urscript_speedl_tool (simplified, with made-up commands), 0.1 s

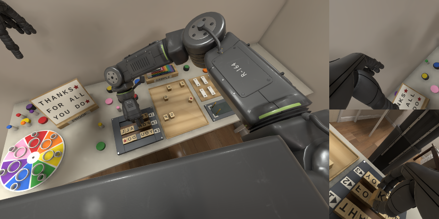R -110 501 227, 1 100 -1, 38 -1 -92, 22, tips 13 22 104, 19 57 105, 5 56 105, -8 34 49, -18 34 44. L -345 193 297, 0 100 0, 22 0 -98, 81, tips 13 10 103, 18 -89 104, 3 -90 105, -11 -90 102, -24 -88 86. Base. Head -13 61. Camera 587, 0 88 48, 100 0 0

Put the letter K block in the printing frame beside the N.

right: speedl(in_tool([-0.091, -0.065, 0.055, -0.01, -0.01, 0.10]), a=5)
right: rq_move(233)
right: set_thumb([0.000, 0.000, 0.000])
right: set_index([0.000, 0.000, 0.000])
right: set_middle([0.000, 0.000, 0.000])
right: set_ring([0.000, 0.000, 0.000])
right: set_little([0.000, 0.000, 0.000])
left: speedl(in_tool([0.000, 0.000, 0.000, 0.00, 0.00, 0.00]), a=5)
left: rq_move(0)
left: set_thumb([0.000, 0.000, 0.000])
left: set_index([0.000, 0.000, 0.000])
left: set_middle([0.000, 0.000, 0.000])
left: set_ring([0.000, 0.000, 0.000])
left: set_little([0.000, 0.000, 0.000])
set_base([0.000, 0.000, 0.00])
set_head([0.00, 0.00])
